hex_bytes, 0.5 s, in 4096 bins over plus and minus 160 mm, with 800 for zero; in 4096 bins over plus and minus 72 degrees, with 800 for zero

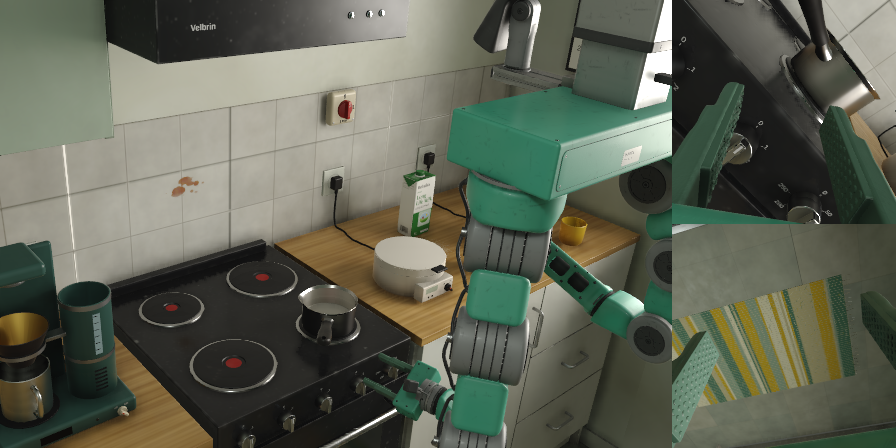R 453 935 1501, 0 100 0, 76 0 65, 104. L 147 975 1325, -80 1 60, 50 -55 67, 54. Base. Camera 1910, 3 43 90, 100 -6 0

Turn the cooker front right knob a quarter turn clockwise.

80080080080080080000054164B78F6F878594A7AE800800800
